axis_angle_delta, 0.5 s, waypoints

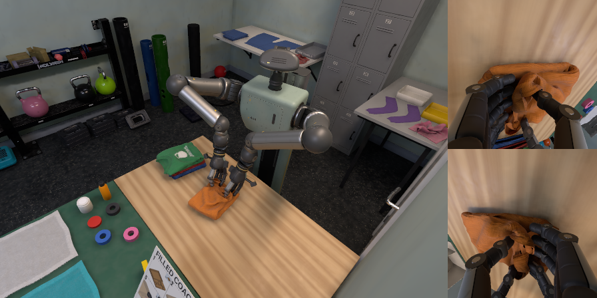R 461 -54 845, 37 15 -92, -93 4 -37, 28, tips 0 -23 145, 23 21 147, 0 23 147, -23 21 146. L 470 40 846, 37 -16 -91, 93 3 37, 29, tips 0 24 145, 23 -21 146, 0 -22 146, -23 -21 146. Base. Camera 1139 464 1824, -62 -43 -66, -60 80 3

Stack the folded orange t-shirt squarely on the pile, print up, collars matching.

right position: -4.0 0.1 1.1; rotation: 0.00 1.00 0.06 16.1; gripper: 3.1; thumb: 0.0 -0.1 0.0; index: 0.0 0.2 0.0; middle: 0.0 0.2 0.0; ring: 0.0 0.1 0.0
left position: -4.1 0.0 1.1; rotation: 0.00 1.00 -0.08 16.2; gripper: 3.1; thumb: 0.0 0.1 0.1; index: 0.0 -0.2 0.0; middle: 0.0 -0.1 0.0; ring: 0.0 -0.2 0.0
